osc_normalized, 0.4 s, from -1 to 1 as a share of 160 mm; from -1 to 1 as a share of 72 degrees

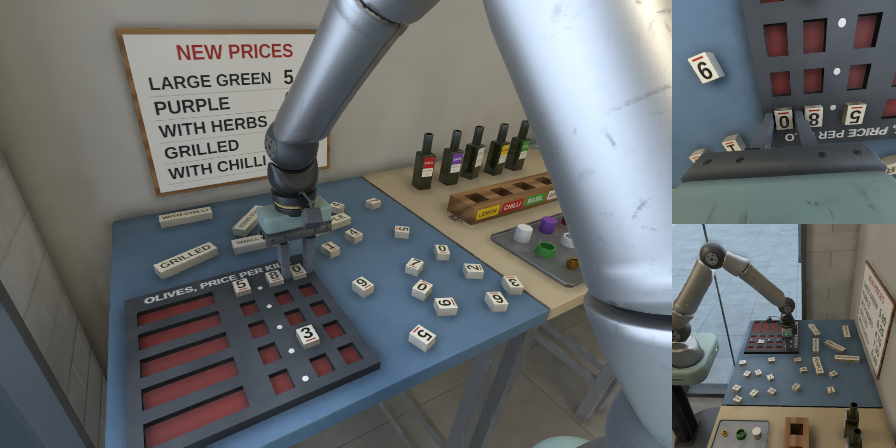R 528 77 28, 0 0 -100, 2 100 0, 30. Base. Camera 53 264 413, 76 -42 -50, -47 -88 2

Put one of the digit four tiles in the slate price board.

[0.040, -0.084, 0.137, -0.001, 0.000, 0.014, 0.46, 0.000, 0.000, 0.000]
